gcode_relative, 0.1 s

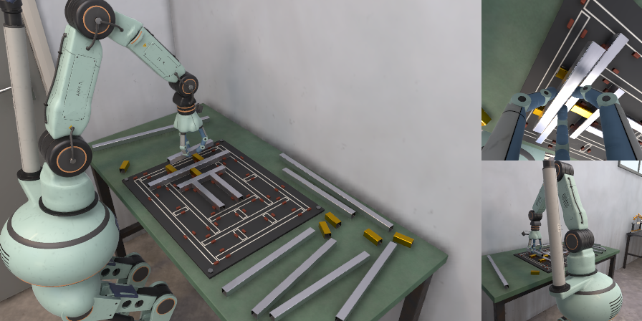R 358 -4 60, 0 1 -100, 3 -100 -1, 28, tips 0 -18 148, 20 14 147, -20 13 147. Base. Camera -239 -1112 844, 49 67 -56, 79 -61 -3

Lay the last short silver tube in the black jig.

G91 G1 X-2.3 Y-23.3 Z-0.2 A0.0 B0.0 C0.0 S13.1
